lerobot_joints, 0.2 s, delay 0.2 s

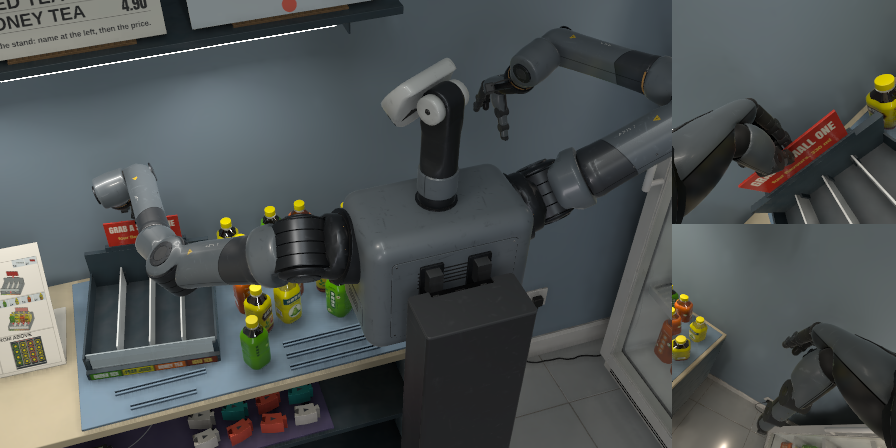R joints 49 130 -42 128 -73 47 -153, 440 -299 497, 0 0 -100, 100 -1 0, 96, tips 17 -13 122, 29 106 123, 6 107 125, -18 107 121. L joints 35 53 -23 58 70 -50 -19, 684 494 222, 4 -1 -100, -98 20 -4, 0, tips 17 -38 123, 24 -53 125, 6 -52 124, -14 -43 56. Torso joints 917. Camera -858 415 1476, 73 -20 -66, -28 -96 -3
{"right_j1.pos": 48.7, "right_j2.pos": 130.3, "right_j3.pos": -42.5, "right_j4.pos": 128.1, "right_j5.pos": -73.1, "right_j6.pos": 47.0, "right_j7.pos": -152.8, "right_grip.pos": 100, "right_thumb_x.pos": 16.9, "right_thumb_y.pos": -12.7, "right_thumb_z.pos": 121.9, "right_index_x.pos": 29.1, "right_index_y.pos": 106.0, "right_index_z.pos": 123.5, "right_middle_x.pos": 5.6, "right_middle_y.pos": 107.0, "right_middle_z.pos": 124.6, "right_ring_x.pos": -18.0, "right_ring_y.pos": 106.8, "right_ring_z.pos": 121.1, "left_j1.pos": 35.0, "left_j2.pos": 52.7, "left_j3.pos": -22.7, "left_j4.pos": 58.1, "left_j5.pos": 70.5, "left_j6.pos": -49.6, "left_j7.pos": -19.2, "left_grip.pos": 0, "left_thumb_x.pos": 17.1, "left_thumb_y.pos": -38.5, "left_thumb_z.pos": 123.1, "left_index_x.pos": 24.0, "left_index_y.pos": -53.3, "left_index_z.pos": 124.6, "left_middle_x.pos": 5.6, "left_middle_y.pos": -52.2, "left_middle_z.pos": 124.3, "left_ring_x.pos": -13.5, "left_ring_y.pos": -42.7, "left_ring_z.pos": 56.4, "t1.pos": 916.8}

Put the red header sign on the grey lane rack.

{"right_j1.pos": 48.6, "right_j2.pos": 130.2, "right_j3.pos": -42.3, "right_j4.pos": 128.0, "right_j5.pos": -73.2, "right_j6.pos": 47.1, "right_j7.pos": -152.6, "right_grip.pos": 100, "right_thumb_x.pos": 16.8, "right_thumb_y.pos": -12.7, "right_thumb_z.pos": 121.9, "right_index_x.pos": 29.1, "right_index_y.pos": 105.9, "right_index_z.pos": 123.5, "right_middle_x.pos": 5.6, "right_middle_y.pos": 107.0, "right_middle_z.pos": 124.6, "right_ring_x.pos": -18.0, "right_ring_y.pos": 106.8, "right_ring_z.pos": 121.1, "left_j1.pos": 35.6, "left_j2.pos": 52.1, "left_j3.pos": -22.3, "left_j4.pos": 56.0, "left_j5.pos": 72.0, "left_j6.pos": -49.9, "left_j7.pos": -21.0, "left_grip.pos": 0, "left_thumb_x.pos": 20.9, "left_thumb_y.pos": -64.8, "left_thumb_z.pos": 111.3, "left_index_x.pos": 23.1, "left_index_y.pos": -37.5, "left_index_z.pos": 117.6, "left_middle_x.pos": 5.6, "left_middle_y.pos": -38.9, "left_middle_z.pos": 116.5, "left_ring_x.pos": -13.4, "left_ring_y.pos": -42.8, "left_ring_z.pos": 56.4, "t1.pos": 916.8}
